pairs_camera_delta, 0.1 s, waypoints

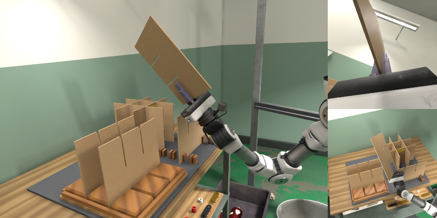R 52 -79 797, -64 -76 -5, 68 -60 41, 3. Base. Camera 458, -4 -96 -26

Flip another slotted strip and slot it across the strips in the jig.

position x=-26 y=+9 z=-14 rotation rx=-9.5 ry=+0.4 rz=-3.4 grip=-3 | base forward=+1 left=+0 turn_left=+0.0
